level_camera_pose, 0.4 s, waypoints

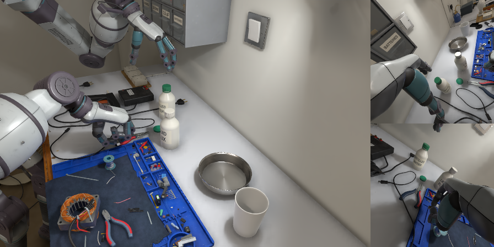R -201 516 629, 4 100 1, 93 -4 37, 0, tips 24 47 133, 27 70 135, 9 56 81. L -114 345 870, 0 100 0, -95 0 31, 119, tips 21 14 152, 30 -130 154, 6 -130 154. Camera 560, 1 57 82, 100 -2 0
R450629407504600501593496537000t500500500i500500500m500500500 L472586468500600500405500531119t500500500i500500500m500500500

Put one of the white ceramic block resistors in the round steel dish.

R469618398504600501593496537000t501504498i501496498
